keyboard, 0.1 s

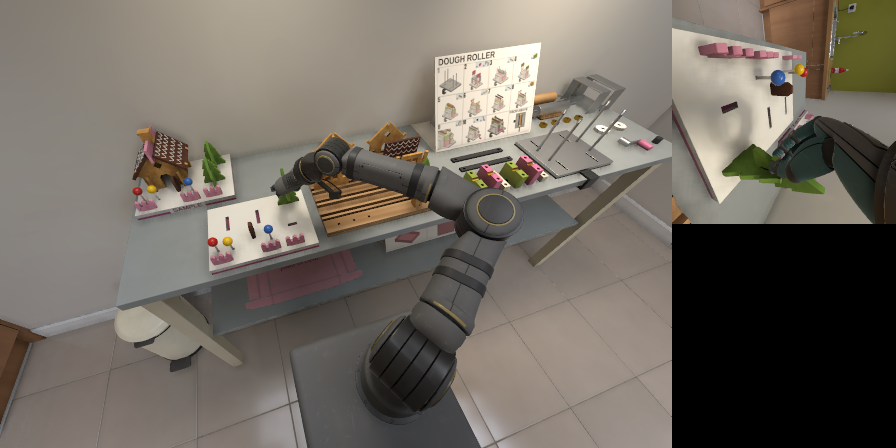R -134 516 523, -19 76 62, -92 9 -39, 3, tips 13 32 105, 18 48 105, 3 47 105. Base. Head -18 52. Camera 1471, 0 79 62, 100 0 0

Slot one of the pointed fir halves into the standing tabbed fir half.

> f2 x3
